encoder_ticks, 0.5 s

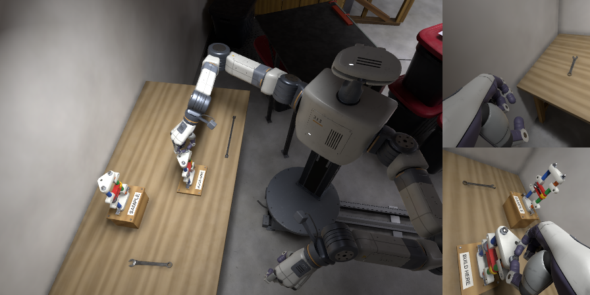R joints 109 86 -98 119 71 -69 48, 498 -394 198, 3 5 -100, 99 -16 2, 2, tips 18 34 107, 18 58 109, 7 44 75, -10 40 67, -22 40 60. L joints 94 45 -75 96 77 -68 57, 632 138 278, 2 -36 -93, -100 4 -4, 14, tips 17 -26 107, 17 -68 108, 6 -43 74, -10 -40 66, -22 -39 60. Torso joints 608. Base. Camera 840 169 1157, -39 -40 -83, -68 73 -4
3288,3022,928,3407,2860,1259,2589,2,18,34,107,18,58,109,7,44,75,-10,40,67,-22,40,60,3117,2566,1200,3142,2920,1277,2699,14,17,-26,107,17,-68,108,6,-43,74,-10,-40,66,-22,-39,60,608,0,0,2048

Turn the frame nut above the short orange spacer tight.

3288,3021,928,3408,2859,1259,2590,3,7,34,106,28,58,109,7,44,75,-10,40,67,-21,40,59,3117,2566,1200,3142,2920,1277,2699,14,17,-26,106,17,-68,108,6,-43,74,-10,-40,66,-21,-39,60,608,0,0,2048
